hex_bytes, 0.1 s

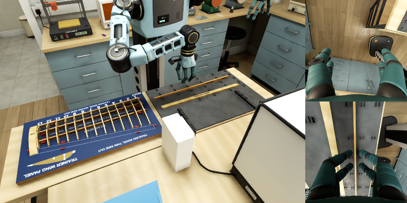R 142 543 788, 0 100 0, -38 0 93, 13, tips 18 -15 131, 19 14 131, -19 15 131, -19 -15 131. L 598 372 1167, 0 100 0, -83 0 -55, 112, tips 19 66 131, 19 -66 131, -19 -66 131, -19 66 131. Base. Camera 1482, -2 66 75, 100 3 0

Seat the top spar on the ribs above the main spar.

6E07FB7FE800800800E1F800800800800800800800800800800800800800800800800800800000800800800800800800800800800800800800800800800
